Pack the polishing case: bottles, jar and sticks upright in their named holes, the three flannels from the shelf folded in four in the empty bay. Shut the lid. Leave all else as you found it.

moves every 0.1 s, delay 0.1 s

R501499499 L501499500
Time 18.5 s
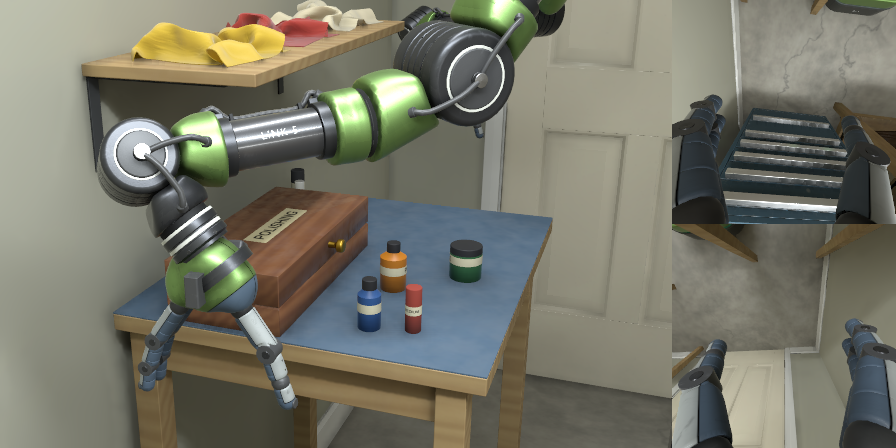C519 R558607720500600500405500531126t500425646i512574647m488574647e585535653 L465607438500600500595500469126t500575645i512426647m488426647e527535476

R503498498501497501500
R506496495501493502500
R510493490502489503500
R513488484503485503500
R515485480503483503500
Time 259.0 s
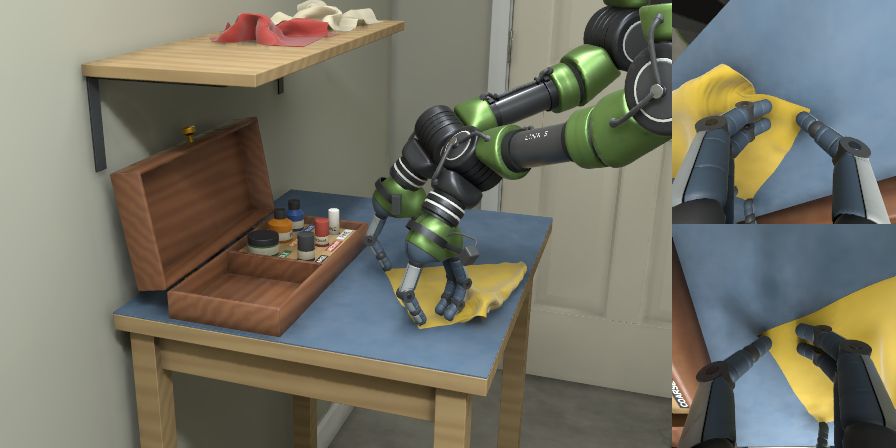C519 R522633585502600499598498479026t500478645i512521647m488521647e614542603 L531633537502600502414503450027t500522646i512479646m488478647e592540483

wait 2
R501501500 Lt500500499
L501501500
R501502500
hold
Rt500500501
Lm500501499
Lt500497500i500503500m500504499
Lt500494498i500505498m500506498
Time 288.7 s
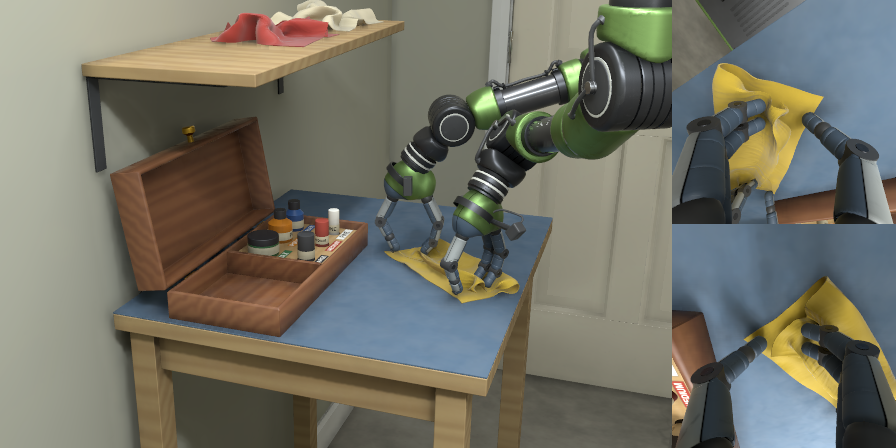C519 R528632606503600496598497482039t500471646i512527646m488527646e623541603 L549633564496600508420502440040t500529645i512472646m488472646e582542493

R501485500500502500500 L500485498500501500500
R501479501500503500500 L502480499499503500500
R502476502500505500500 L504476499499505500500
R504475503500506500500 L506475500499508501500
R506477503500507500500 L506477501500509501500
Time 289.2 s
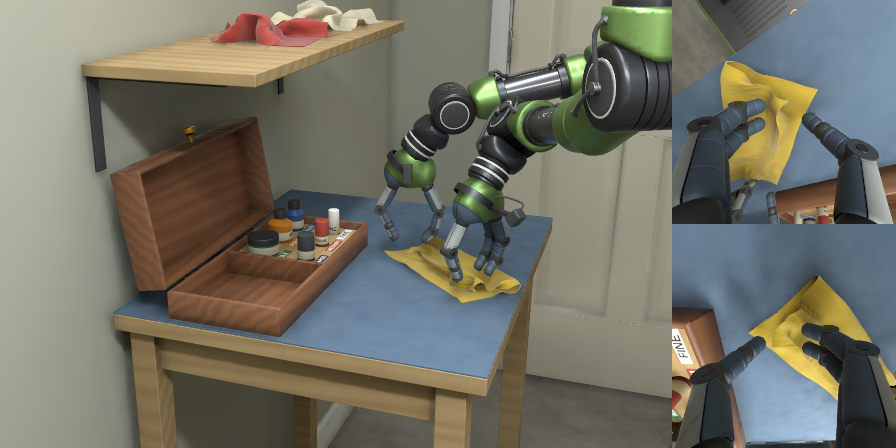C519 R528625606503600495598497478040t500471646i512527646m488528646e626541603 L550625564496600508418501443040t500529645i512472646m488472646e582541489

R506478503500507500500 L506479502500509501500
R505481502501506500500 L506482501500508501500
R504485502501504499500 L505485501500507501500
R503491501500503499500 L503490501
L502495500500502500500
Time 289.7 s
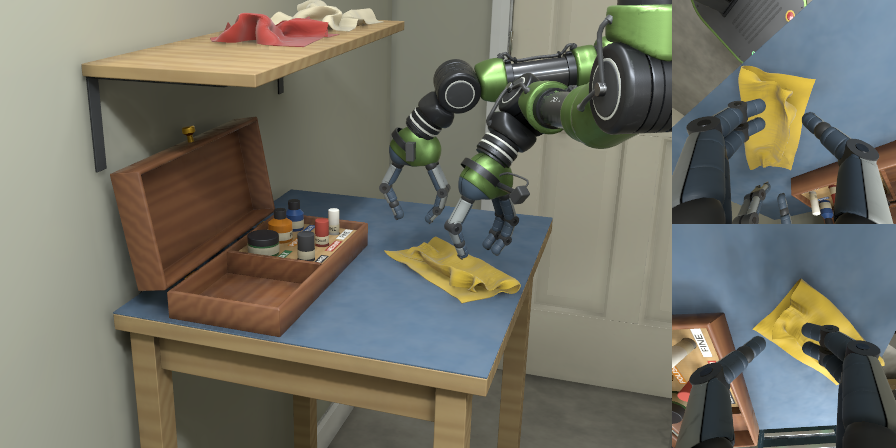C519 R530617607503600496595496470040t500471646i512527646m488528646e630541603 L552617565496600508411500454040t500529645i512472646m488472646e582541485

R501498500
hold
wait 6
R500500499t500501500i500499500m500499500 Lm500501500
R499502499501499501500t500510500i500491500m500491500 L501502501t500491500i500509500m500509500
R498505498t500512500i500488500m500488500 L502505503t500488500i500512500m500512500
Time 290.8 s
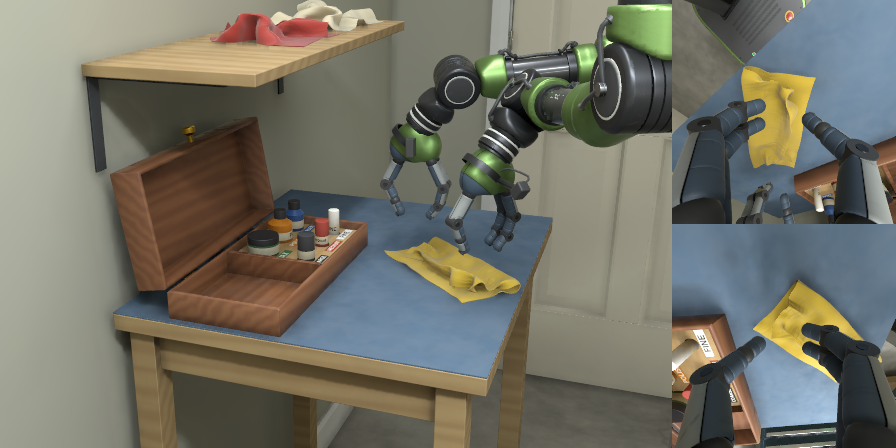C519 R530616607503600495595496469038t500472646i512527646m488527646e630541603 L552616565496600508411500455039t500529645i512472646m488472646e582541485

R496508496501498501500t500513500i500488500m500488500 L503509504499500499500t500488500i500512500m500512500
R495510495501498501500t500504499i500498500m500498500 L503511505t500498500i500501500m500501500
R494512495502497501500t500512495i500491497m500491497 L503512506499500499500t500492497i500506498m500506498
R494513495502497501500t500502499i500498499m500498499 L503512506499500500500t500497500i500503500m500504500
R494512494502497501500t500510496i500491497m500491497 L503512506499500500500t500497500i500504500
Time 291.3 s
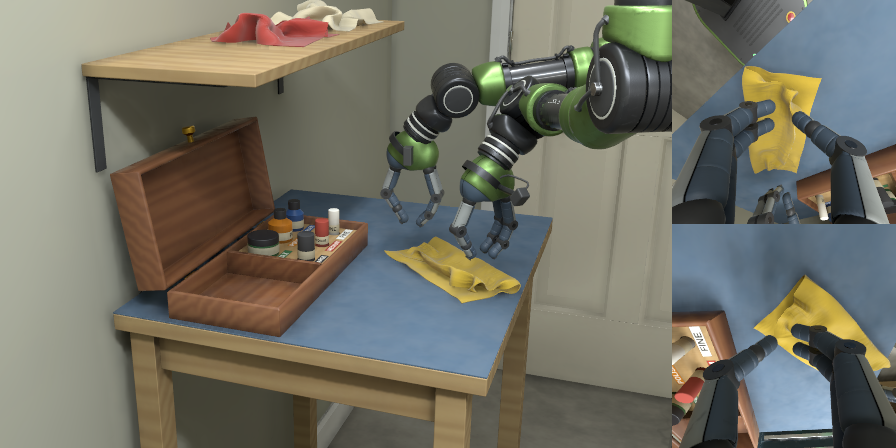C519 R528620606502600498596498472008t500488643i512513645m488514645e627541604 L553621567497600507411500455014t500515644i512484646m488484646e582541489

R494512494t500516493i500487495m500487495 L504512506499500500500i500503501m500503501
R495513495502498501500t500497503i500501502m500501502 L503513505t500493497i500506498m500506498
R495513496501498501500t500498502i500501501m500501501 L503514504499500499500t500499501i500502500m500501500
R496513497t500490505i500506503m500505503 L502514503t500495498i500505498m500505498
R498514498t500495502 L502514502t500504502i500498501m500498501
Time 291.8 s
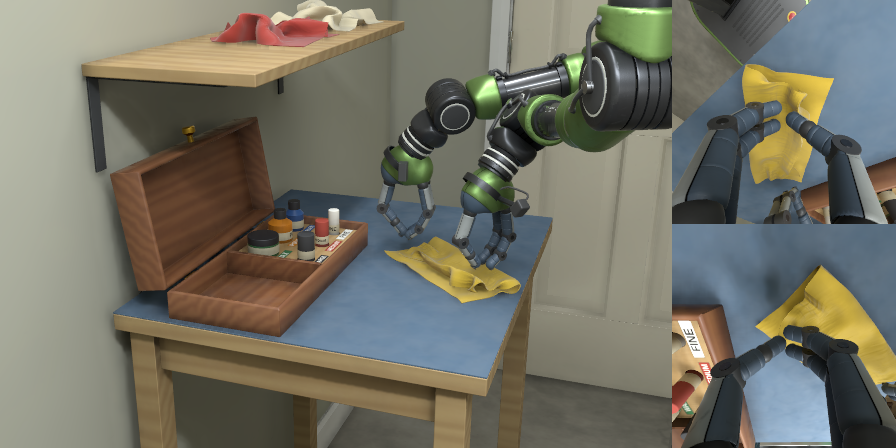C519 R525626604501600500597499475000t500492643i512509645m488509645e623541604 L554626569498600505411500455005t500511644i512489646m488489646e581542494

R500514499 L501513500t500502501i500498501
R501512499 L501512500
R501510499 L501510500
R501508499 L501507499
L501504499
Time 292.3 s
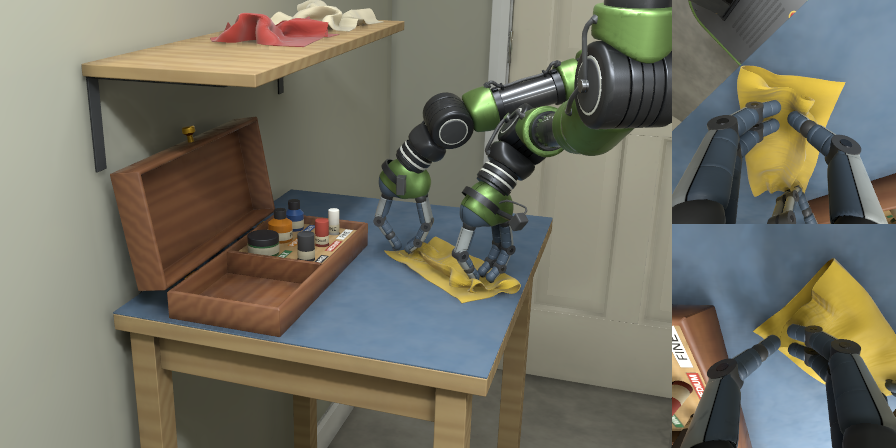C519 R525632604500600500597500476007t500487645i512512646m488511646e621542604 L554632570498600505411500455008t500513645i512488646m488488646e581542496

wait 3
R501500500
hold
R501501500 L501501499
hold
L501500499
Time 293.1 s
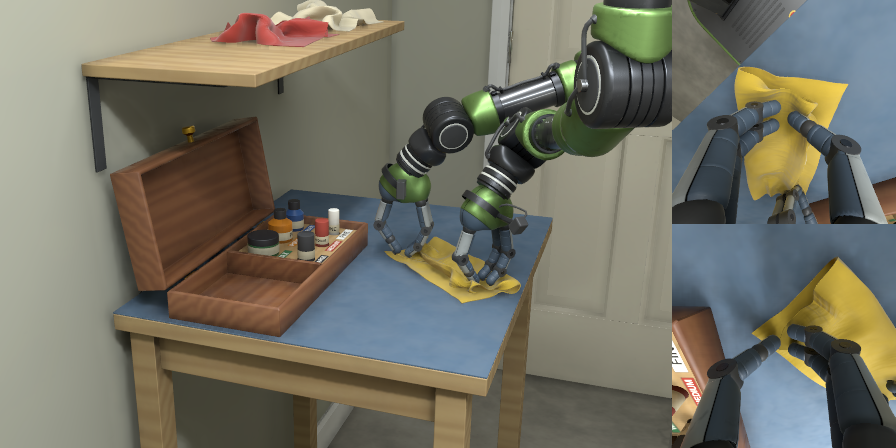C519 R525633604500600500597500476007t500487645i512512646m488511646e621542604 L554633569498600505411500455008t500513645i512488646m488488647e581542497

R500500499 Lt500501500
R500501499
L500500500
R501500500
hold
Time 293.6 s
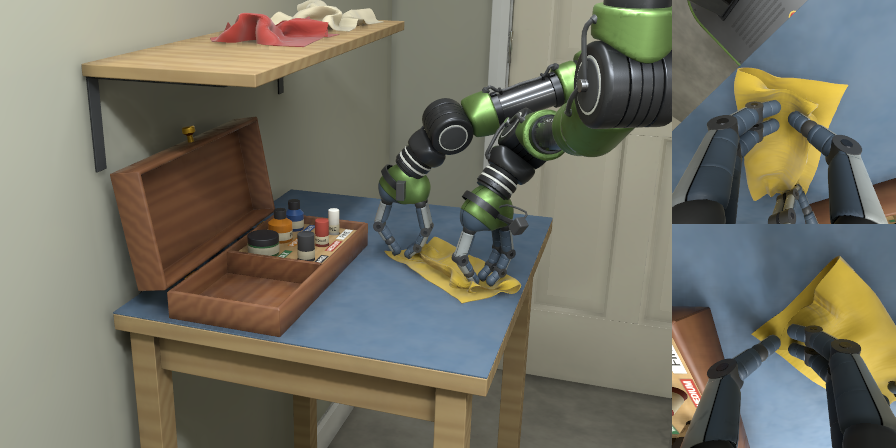C519 R525633604500600500597500476007t500487645i512512646m488511646e620542604 L554633570498600505411500455008t500513645i512488646m488488647e581542497

Rm500501500
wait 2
R500500500 L502500500
R500500501 L504500502
R499500503 L506500503
R499500504501500500500i500499500 L507500504
R498500505 L507501504
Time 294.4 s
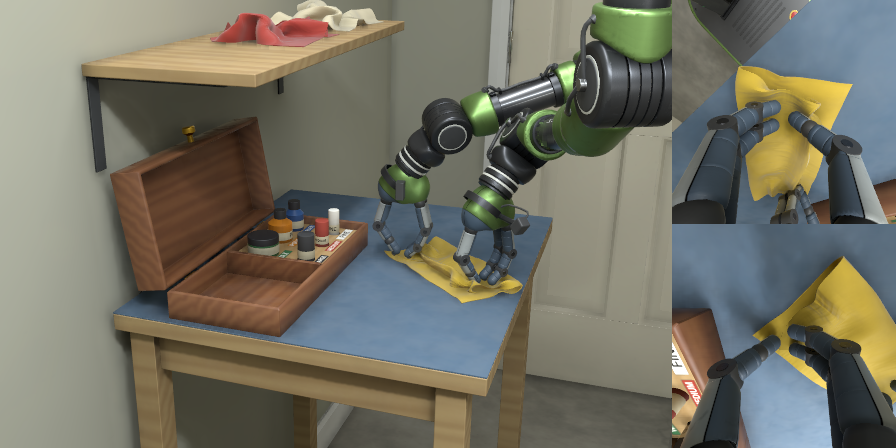C519 R524633605500600500597500476008t500487645i512512646m488512646e620542604 L555633570498600505411500455008t500513645i512488646m488488647e580542497

R498500505 L508501505
R498500505 L508500505
R498500504i500500501m500499501 L508500505500500501500
R498500504 L507500505
R498500504 L507501505
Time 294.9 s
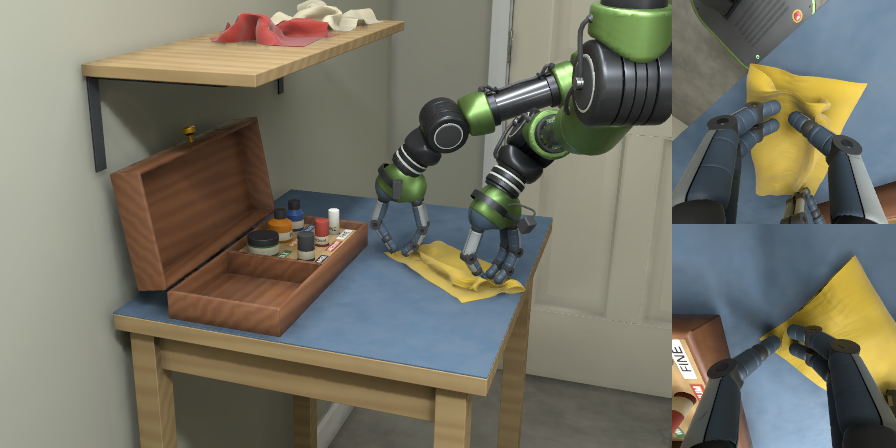C519 R523633607500600501597500476008t500487645i512512647m488512647e619542604 L558633573497600505411500455008t500513645i512488646m488488647e580542500

R498501504 L507501504
R498501504 L506501504
R498500504 L506501503
Ri500499499m500499499 L504500503t500499500
R499500502 L503500502i500498501
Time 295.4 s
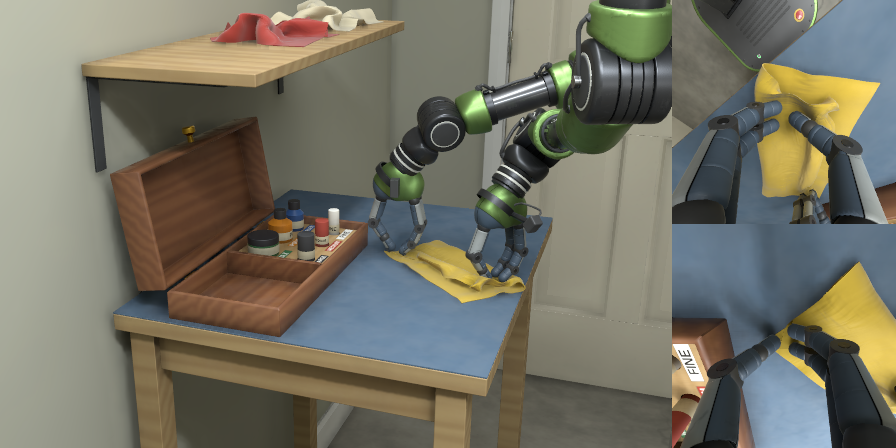C519 R522633608501600501597500476007t500487645i512512647m488512647e618542604 L561633574497600505411499455008t500514645i512489646m488488646e580542501

R500500501500500501500
hold
Rm500501500 Li500497501
Lt500500501i500497502
hold
Ri500501500
hold
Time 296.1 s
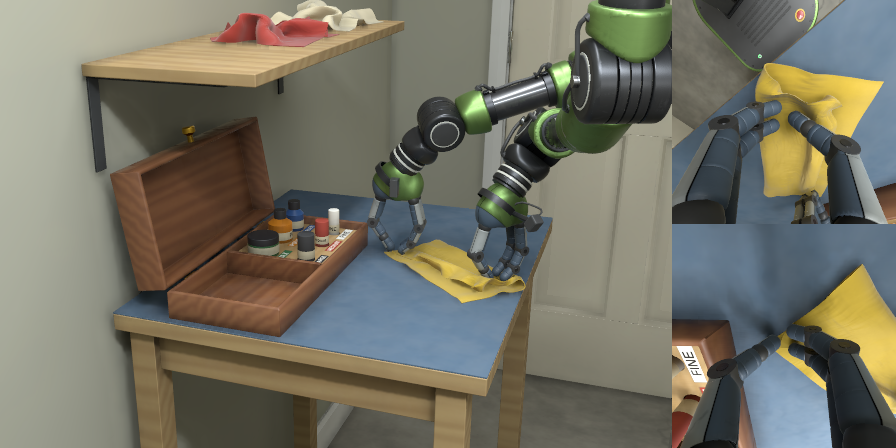C519 R522633609500600500597500476007t500487645i512512646m488512646e618542604 L561633575497600505411500455008t500513646i512489647m488488646e580542502

hold
Li500496501
Rm500501501
L501499499t500500499
L501495499
L500490499
L499484499i500499500
L495484499500500499500i500502499
Rm500502500 L489487497
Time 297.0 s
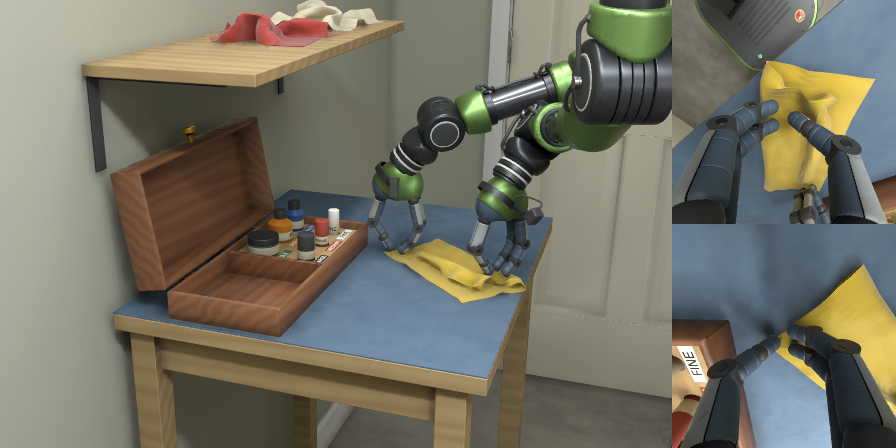C519 R522633609500600500597500476007t500487645i512512646m488512647e618542604 L560629575497600505411500455009t500513645i512486647m488488647e580542500

L484492496
L481496495
L480498495
Rm500501501 L480499495
L481500495
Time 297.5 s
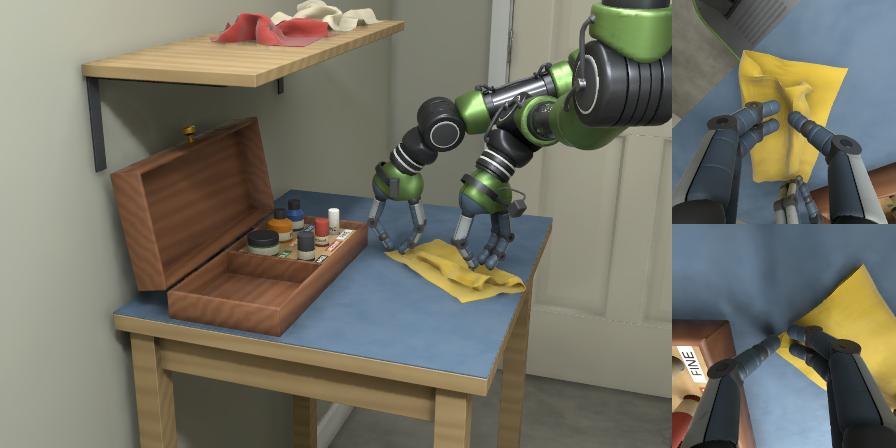C519 R522633609500600500597500476008t500487645i512512646m488512646e618542604 L552627573498600505411501455008t500513645i512487647m488488647e580542498

L481503495
L484507496
L490511497
L496513499
L499512499
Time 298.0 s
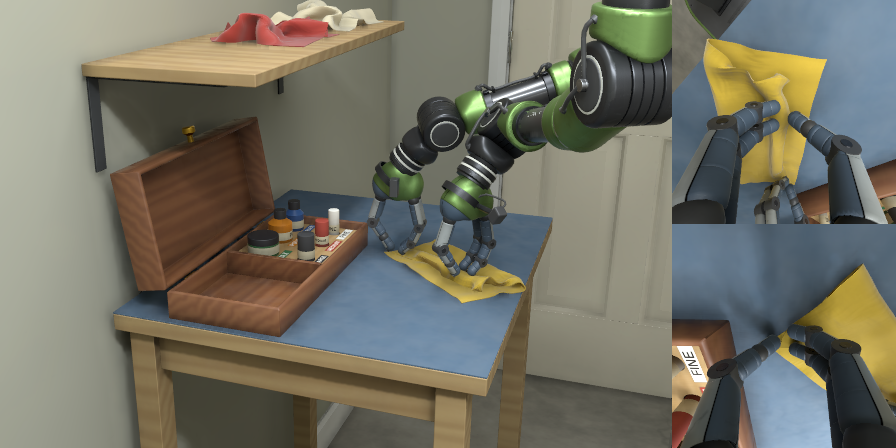C519 R522633609500600500597500476008t500487645i512512646m488512647e618542604 L546630571498600505411501455008t500513645i512487647m488488647e580542499

L501509500
L501505499
hold
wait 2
Rm500501500
hold
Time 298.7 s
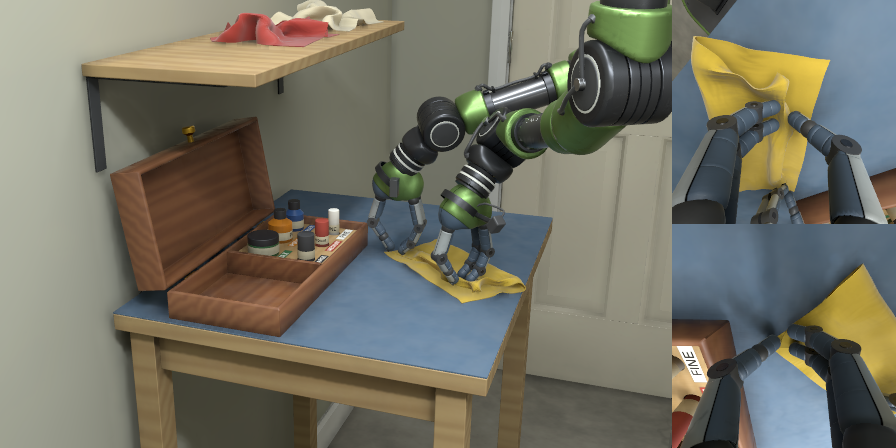C519 R522633609500600500597500476008t500487645i512512646m488512646e618542604 L546633571498600505411500455008t500513645i512488647m488488647e580542500

hold
L501501499
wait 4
L499500499
L498500497
L497500495i500501500
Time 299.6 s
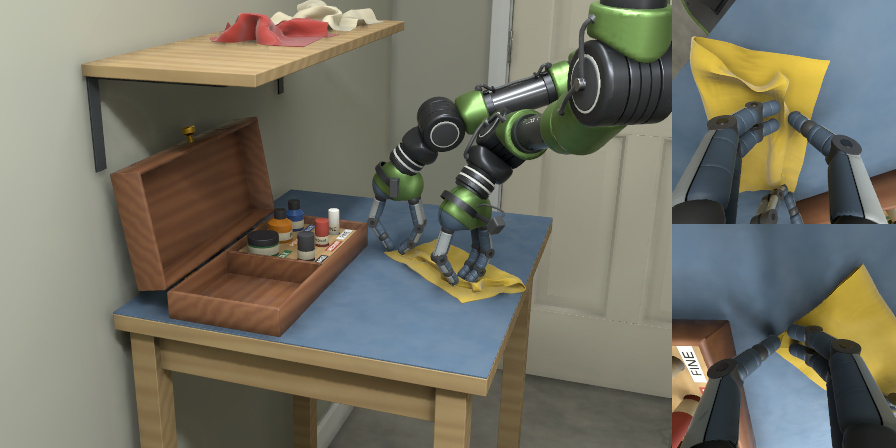C519 R522633609500600500597500476008t500487645i512512646m488512646e618542604 L546633571498600505411500455008t500513645i512488646m488488647e580542500

Rm500500501 L496500494
L495500493500500501500
L495500493
L495501494
L495501494
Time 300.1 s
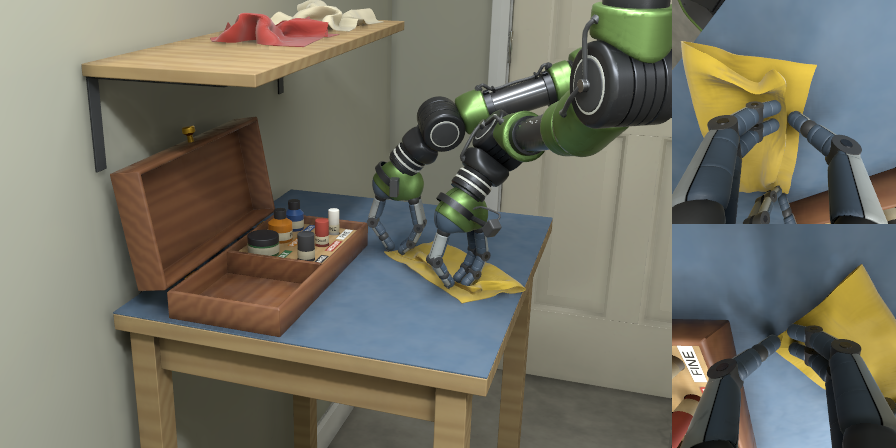C519 R522633608500600500597500476007t500487645i512512646m488512647e618542604 L543633568498600505411500455008t500513645i512488646m488488647e581542498

L495501494
Rm500501500 L496501494
L497500494
L498500495
Rm500501500
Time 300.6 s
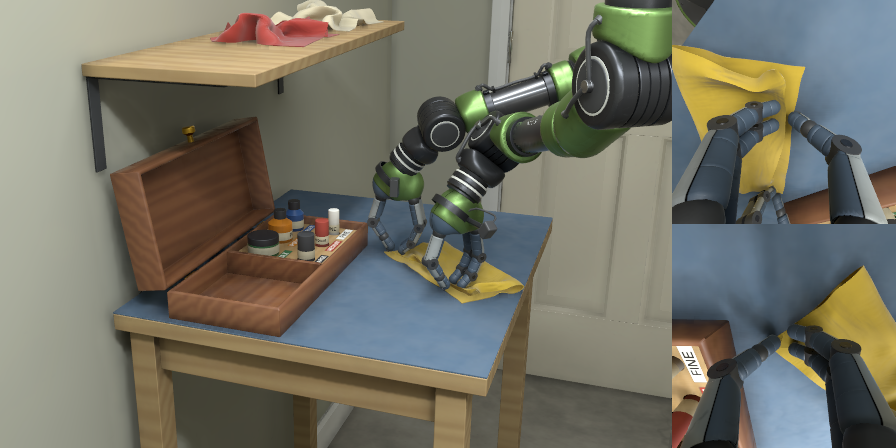C519 R522633609500600500597500476007t500487645i512512646m488512647e618542604 L542633566498600505411500455008t500513645i512488647m488488647e581542496

L500501498
L500501499
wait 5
Li500502500
hold
R500499500t500494500i500505500m500507500 L501499499t500506500i500496500m500494500
R501495500t500486500i500513500m500517499 L501494499t500514500i500486500m500486500
R501489499t500485500i500515500m500521499 L500489499500501500500t500515500i500481500m500485500
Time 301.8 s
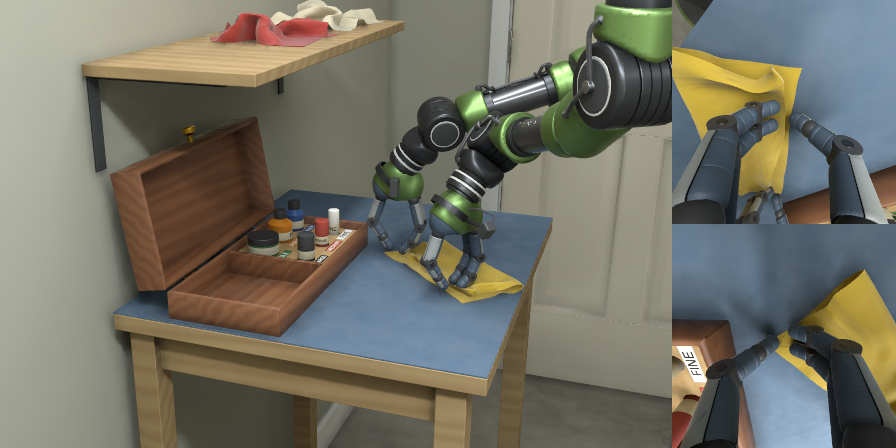C519 R522633609500600500597500476019t500482645i512517646m488518646e618542604 L541633566498600504411500455019t500519645i512483647m488483647e581542496

R504484499499502500500m500513500 L500483502501505500500i500486500
R507482498498505501500m500504500 L500482503502510500500i500495500
R513485498497510501500m500498501 L500484505503515500500
R517489497496513502500 L499488506503518500500
R519491497495515502500 L498490507503520500500i500501500
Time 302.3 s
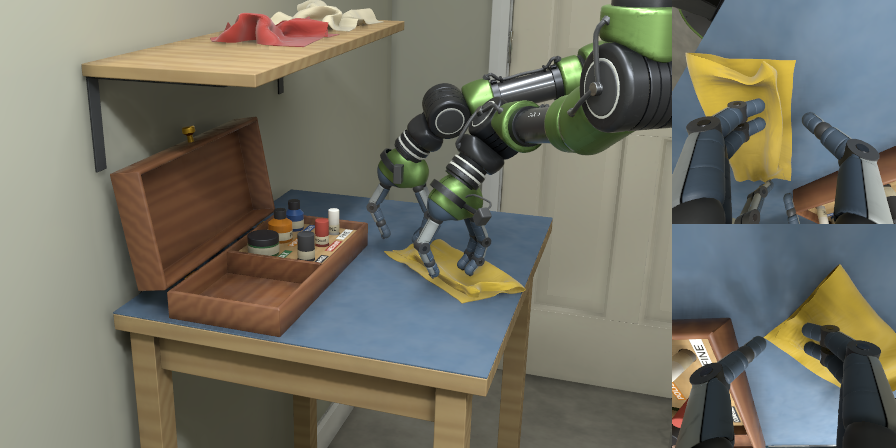C519 R526627608498600497594501466040t500471645i512528646m488529647e624541604 L541626568499600507405501469040t500529645i512471647m488472647e583542491

R520493497494516502500 L498491507504521500500
R520493497494516502500 L498492506504521500500
R520493497494517502500 L498492507504521500500
R520493496494517502500 L498494508503521500500
R520493495495516502500 L498495509503521500500
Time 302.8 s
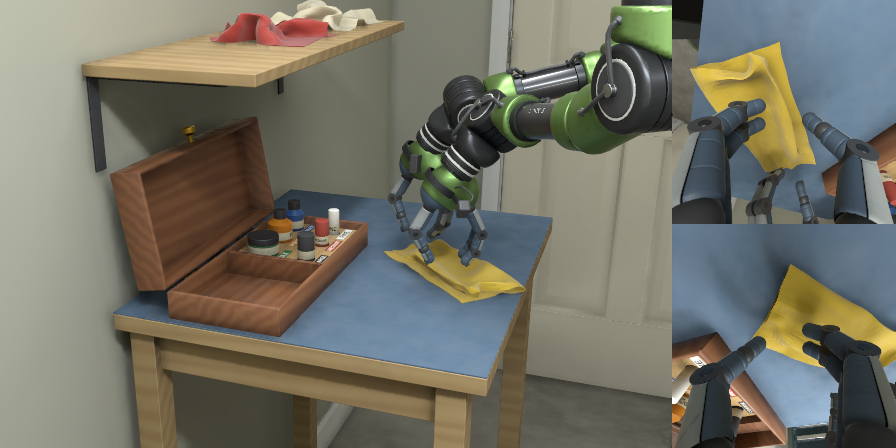C519 R534624607494599489583499444040t500471645i512528646m488528647e634540604 L540623571503599512400502500040t500529645i512472647m488472647e585541487

R520495493496515502500 L497497510502521500500
R520497490497514502500 L497499511501521500500
R519499487498513502500 L497501512500521500500
R518500485499512502500 L497501512500521499500
R518501484500511502500 L497501512500521499500
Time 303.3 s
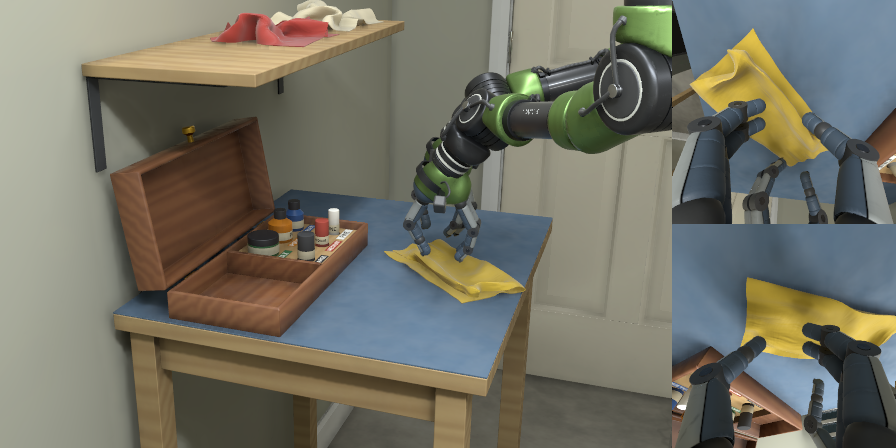C519 R542622602488598487570499428040t500471645i512528646m488528647e642538607 L538623576507599512405503532040t500529645i512472647m488472647e585541489

R517501483501510502500 L497501512500521499500
R517501483500510502500 L497501512501521499500
R517501484500510501500 L496501512501521499500
R516501485500510501500 L496501511501519500500
R515501486500509501500 L497500510500518500500
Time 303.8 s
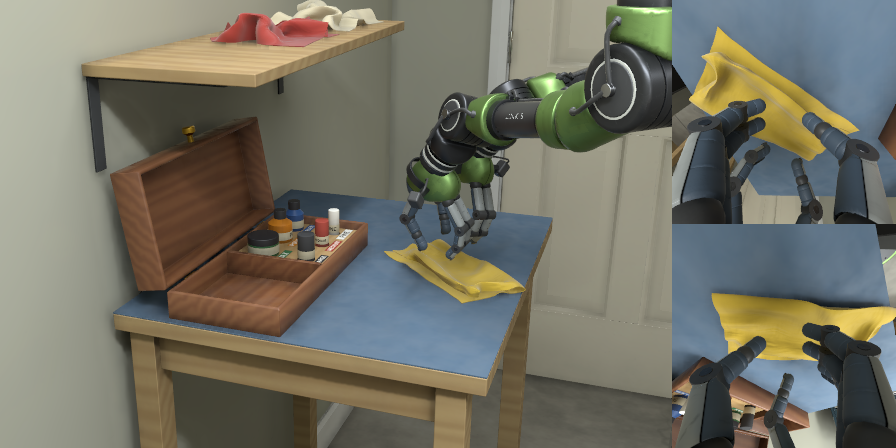C519 R549623596484598489558501418040t500471645i512528646m488528647e644537614 L537624581512599509420504560040t500529645i512472647m488472647e583542493

R512501489500508501500 L498500508500515500500
R510501491500506501500 L498500506500511500500
L499500503501507500500
hold
hold
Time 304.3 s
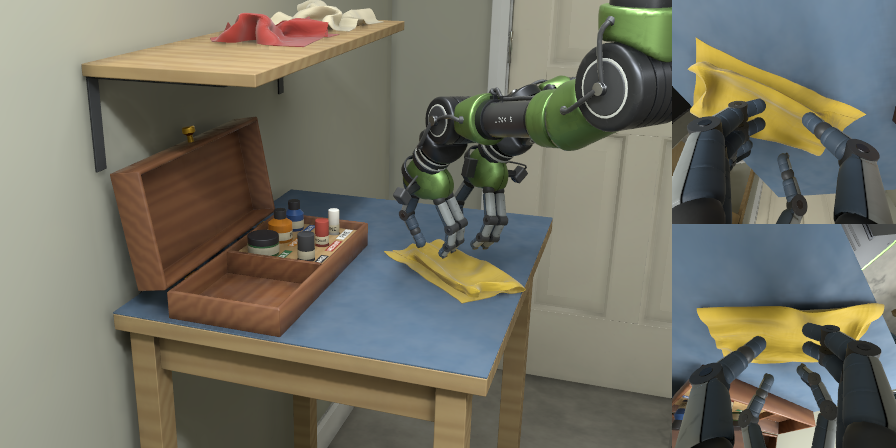C519 R553623592481598491551502414040t500471645i512528646m488528647e643536618 L536624584513599507430504571040t500529645i512472647m488472647e582542496

L501500499500500500500
hold
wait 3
R500500498
hold
hold
